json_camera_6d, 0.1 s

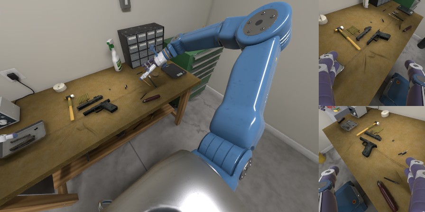R -90 -198 613, -80 44 40, 1 -66 75, 126, tips 0 -74 146, 12 73 147, -12 73 147. L -574 93 378, 29 -20 94, 96 13 -26, 126, tips 0 74 146, 12 -73 147, -12 -73 147. Camera 620, 1 -62 -79
{"right": {"position": [-0.090, -0.198, 0.613], "rotation": [-0.596, -0.607, -0.526, 0.015, -0.663, 0.748], "gripper": 0.126, "thumb": [0.000, -0.074, 0.146], "index": [0.012, 0.073, 0.147], "middle": [-0.012, 0.073, 0.147]}, "left": {"position": [-0.574, 0.093, 0.378], "rotation": [0.071, -0.972, -0.226, 0.956, 0.131, -0.263], "gripper": 0.126, "thumb": [0.000, 0.074, 0.146], "index": [0.012, -0.073, 0.147], "middle": [-0.012, -0.073, 0.147]}}

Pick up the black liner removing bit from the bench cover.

{"right": {"position": [-0.092, -0.194, 0.622], "rotation": [-0.627, -0.549, -0.553, -0.014, -0.702, 0.712], "gripper": 0.107, "thumb": [0.000, -0.063, 0.146], "index": [0.012, 0.061, 0.146], "middle": [-0.012, 0.061, 0.146]}, "left": {"position": [-0.574, 0.093, 0.378], "rotation": [0.071, -0.971, -0.226, 0.956, 0.131, -0.263], "gripper": 0.108, "thumb": [0.000, 0.063, 0.145], "index": [0.012, -0.061, 0.147], "middle": [-0.012, -0.061, 0.147]}}
